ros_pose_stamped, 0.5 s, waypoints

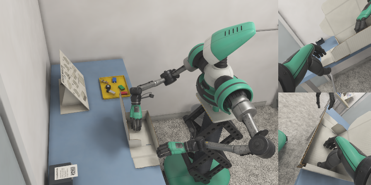R 486 -41 867, 2 1 -100, 14 99 1, 67, tips 15 5 124, 21 87 125, 4 87 125, -12 88 122, -27 86 110. L 405 237 895, 53 -20 -82, -83 5 -55, 52, tips 15 -13 124, 21 -80 125, 4 -80 125, -12 -81 121, -28 -83 109. Base. Camera 815 1211 2150, -20 -76 -62, -97 23 3
right_pose: {position: {x: 0.4863, y: -0.0405, z: 0.8669}, orientation: {x: 0.072, y: 0.997, z: 0.003, w: 0.009}}
right_gripper: {position: 0.0666}
right_thumb: {thumb_x: 0.0151, thumb_y: 0.0053, thumb_z: 0.1241}
right_index: {index_x: 0.0211, index_y: 0.0871, index_z: 0.1254}
right_middle: {middle_x: 0.0041, middle_y: 0.0867, middle_z: 0.1251}
right_ring: {ring_x: -0.0123, ring_y: 0.0882, ring_z: 0.1217}
right_little: {little_x: -0.0268, little_y: 0.0861, little_z: 0.1101}
left_pose: {position: {x: 0.4048, y: 0.2374, z: 0.8955}, orientation: {x: -0.635, y: 0.713, z: -0.264, w: 0.136}}
left_gripper: {position: 0.0524}
left_thumb: {thumb_x: 0.0152, thumb_y: -0.0128, thumb_z: 0.1244}
left_index: {index_x: 0.0212, index_y: -0.0799, index_z: 0.1252}
left_middle: {middle_x: 0.0037, middle_y: -0.0804, middle_z: 0.1251}
left_ring: {ring_x: -0.0124, ring_y: -0.0811, ring_z: 0.1214}
left_little: {little_x: -0.0277, little_y: -0.0827, little_z: 0.1093}
base: {forward: 0.0000, left: 0.0000, turn_left: 0.000}

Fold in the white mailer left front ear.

right_pose: {position: {x: 0.4853, y: -0.0421, z: 0.8571}, orientation: {x: 0.072, y: 0.997, z: 0.002, w: 0.006}}
right_gripper: {position: 0.0673}
right_thumb: {thumb_x: 0.0148, thumb_y: 0.0061, thumb_z: 0.1243}
right_index: {index_x: 0.0211, index_y: 0.0880, index_z: 0.1256}
right_middle: {middle_x: 0.0041, middle_y: 0.0888, middle_z: 0.1260}
right_ring: {ring_x: -0.0123, ring_y: 0.0884, ring_z: 0.1217}
right_little: {little_x: -0.0278, little_y: 0.0896, little_z: 0.1085}
left_pose: {position: {x: 0.3732, y: 0.1949, z: 0.8491}, orientation: {x: -0.670, y: 0.645, z: -0.315, w: 0.190}}
left_gripper: {position: 0.0521}
left_thumb: {thumb_x: 0.0152, thumb_y: -0.0129, thumb_z: 0.1244}
left_index: {index_x: 0.0212, index_y: -0.0800, index_z: 0.1252}
left_middle: {middle_x: 0.0036, middle_y: -0.0800, middle_z: 0.1250}
left_ring: {ring_x: -0.0124, ring_y: -0.0809, ring_z: 0.1214}
left_little: {little_x: -0.0277, little_y: -0.0834, little_z: 0.1093}
base: {forward: 0.0001, left: 0.0000, turn_left: 0.000}
